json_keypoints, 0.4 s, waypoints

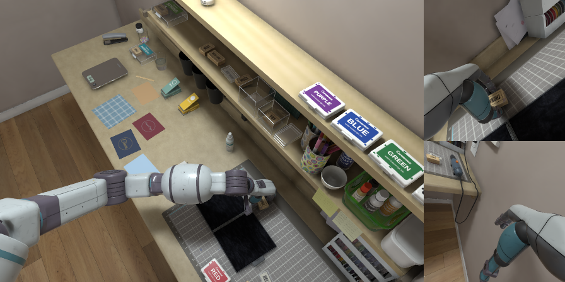R 360 -126 76, 0 0 -100, 100 0 0, 119, tips 21 -14 152, 30 130 154, 6 130 155. L 635 650 23, 0 1 -100, -83 -56 0, 32, tips 22 -32 153, 29 -83 154, 6 -85 154. Camera 552 147 1173, -12 55 -83, 98 19 -2
{"right": {"points": [360.2, -126.0, 196.1, 290.7, -126.0, 76.1, 429.7, -126.0, 76.1], "thumb": [21.3, -13.5, 151.9], "index": [30.0, 129.6, 153.6], "middle": [5.7, 130.2, 154.5]}, "left": {"points": [635.3, 649.2, 143.1, 613.6, 636.0, 23.0, 656.6, 665.0, 23.3], "thumb": [22.0, -32.0, 153.0], "index": [29.3, -83.5, 154.3], "middle": [6.1, -85.1, 154.1]}}

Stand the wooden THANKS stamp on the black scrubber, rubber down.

{"left": {"points": [622.5, 646.0, 192.9, 607.0, 637.0, 72.8, 637.7, 657.7, 73.0], "thumb": [24.9, -64.7, 141.7], "index": [29.0, -61.0, 147.2], "middle": [6.6, -72.9, 150.1]}}
